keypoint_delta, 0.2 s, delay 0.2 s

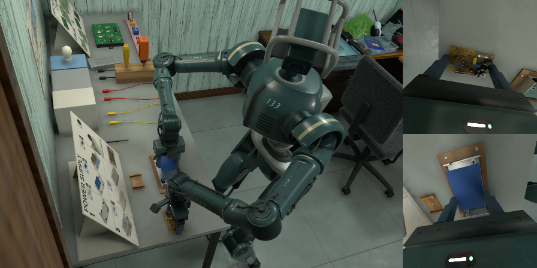R 0 1071 900, 1 100 2, 95 -2 32, 61. L 40 1117 680, -1 100 0, -35 0 94, 93. Base. Camera 1129, 9 70 70, 99 -12 0

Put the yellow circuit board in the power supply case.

R504530487508498500492500494 L500501501503500491497499507 B500500500
